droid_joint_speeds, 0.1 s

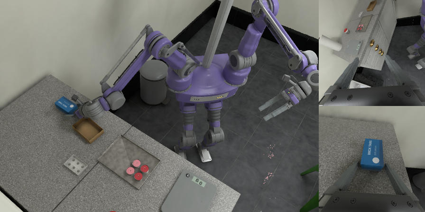R joints 59 35 127 -43 76 -96, 105 -779 19, -55 -55 -63, -71 71 0, 80. L joints 11 -3 93 51 88 47, 402 72 231, 9 -76 -65, -86 27 -43, 80. Torso joints 276. Camera 1020 -533 1172, -60 14 -79, 17 98 4

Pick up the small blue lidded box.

[0.01, 0.01, 0.01, -0.01, 0.00, 0.00, 0.30, 0.00, 0.00, 0.00, 0.00, 0.00, 0.00, 0.00, 0.000]
